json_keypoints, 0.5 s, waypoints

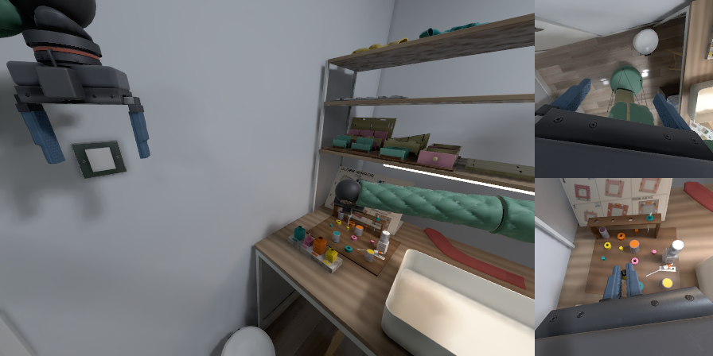R 709 -571 215, 44 -56 -70, -78 -62 0, 9. L 498 153 562, 0 0 -100, 0 -100 0, 110. Base. Camera 149 -28 626, 90 -26 -35, -27 -96 0
{"right": {"points": [655.4, -504.6, 299.2, 720.1, -562.1, 214.8, 697.0, -580.5, 214.7]}, "left": {"points": [498.0, 152.4, 682.3, 497.8, 87.7, 562.1, 497.7, 217.7, 562.5]}, "base": [0.0, 0.0, 0.000]}

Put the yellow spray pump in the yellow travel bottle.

{"right": {"points": [596.3, -389.9, 271.0, 658.4, -449.2, 186.2, 638.2, -464.9, 186.2]}, "left": {"points": [498.1, 152.7, 682.9, 498.0, 87.9, 562.8, 498.0, 217.9, 563.0]}, "base": [0.0, 0.1, 0.000]}
